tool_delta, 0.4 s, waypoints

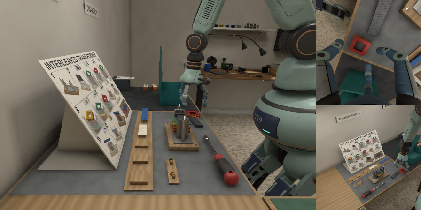R 141 252 806, -5 100 -1, -100 -5 -3, 71, tips 0 -70 146, 26 15 147, -26 15 146. Base. Camera 311, 1 31 95, 100 -3 0

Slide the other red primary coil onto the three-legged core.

R493497541500499500499t500500500i500500500m500500500 B500500500
